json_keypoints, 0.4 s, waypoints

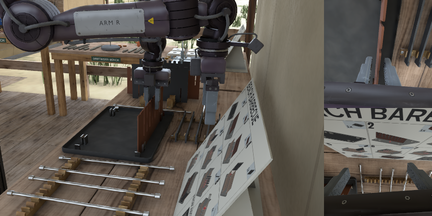R 596 -144 219, 0 0 -100, 0 -100 0, 110. L 437 172 109, 0 0 -100, 99 -13 0, 22. Base. Camera 540 -804 457, -7 94 -34, 100 8 2
{"right": {"points": [596.7, -143.6, 338.8, 596.5, -78.8, 218.6, 596.5, -208.8, 218.9]}, "left": {"points": [437.7, 173.0, 229.4, 458.1, 169.6, 109.4, 416.6, 175.2, 109.5]}, "base": [0.0, 0.0, 0.000]}

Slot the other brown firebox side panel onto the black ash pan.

{"right": {"points": [596.2, -143.8, 338.9, 596.1, -78.9, 218.8, 596.1, -208.9, 219.0]}, "left": {"points": [437.2, 208.4, 280.2, 462.3, 208.2, 160.2, 412.4, 208.0, 160.1]}}
